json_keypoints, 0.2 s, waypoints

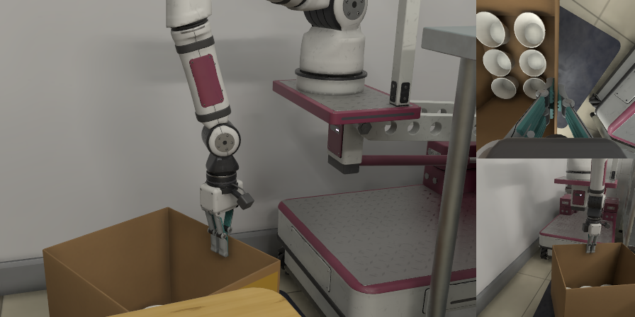R 672 144 325, -2 0 -100, -89 -46 1, 4. Camera 979 1239 909, -28 -90 -32, -96 29 1
{"arm": {"points": [673.8, 143.4, 444.9, 682.5, 149.0, 324.7, 661.4, 138.1, 325.0]}}

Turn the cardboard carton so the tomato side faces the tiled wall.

{"arm": {"points": [680.7, 122.7, 445.1, 686.8, 128.4, 325.0, 670.7, 116.6, 325.3]}}
